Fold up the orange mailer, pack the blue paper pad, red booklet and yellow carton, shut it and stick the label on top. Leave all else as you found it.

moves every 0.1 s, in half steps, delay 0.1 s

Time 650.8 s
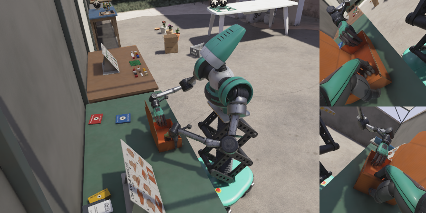C532 R490769624526593475518470406004t513538623i523555626m505558624r487560621l472563609e537734707 L504775572504600495533494406047t515484624i521422626m504422625r487422621l472420609e581732513

R492506501516498475500
R492508499516498475500t502530485i496478490l498498500 Lt500497500
R492510501516498473500 Li500500501
R492512501518498471500 Li500498501
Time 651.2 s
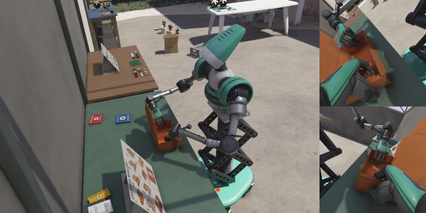C532 R489769624540590486517478404004t512538623i523555627m505557623r487559620l473563609e530733702 L504775572504600495533494406047t515484624i520424625m504422625r487422621l472420609e581732513

R492516499520498471500t504530485i497477489r500499500
R492520499518498471500 Li501498500
R494518500510502477500
Rt507533483i497476488r501497499l501497500 Li501498500m500503502
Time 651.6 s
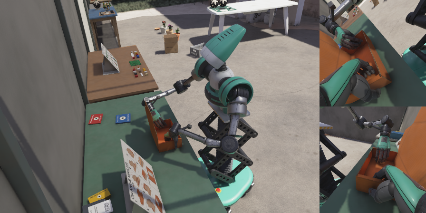C532 R489769624553585499519487403004t512538623i522555626m505557623r487559620l472563609e524731694 L504775571504600495533494406047t515484624i521424625m504421625r487422621l472420609e581732513

hold
Li500498500
hold
Lm499504502
R496518502t506531484i497477489m500494498r500498500
R496520502503506486500t506527487i498479491m500495499r500499500 Li500498500
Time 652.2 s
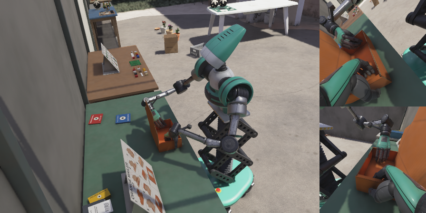C532 R489769624553585499519487403004t513538623i522555626m505557623r488558620l474561609e523731694 L504775571504600495533494406047t515484624i521423625m504421625r487422621l472420609e581732513

R496526502503506484500t505525489i498481491m500496499
R496530502503506482500t505523490i498482492 Li500498501
R494532504t505522491m500497499
R494532504505508484500t504521491i504483493 Lm501504503
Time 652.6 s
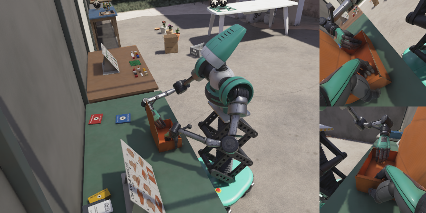C532 R489770624555584500519487403004t513537623i516555626m504557623r488558621l474561609e523731692 L504775571504600495533494406047t514484624i521422625m503421625r487422621l472420609e581732513

Rt504520492 Lt501498500m501505502
R496532504i501484493
Lm501505502
Lt501498500i500499500
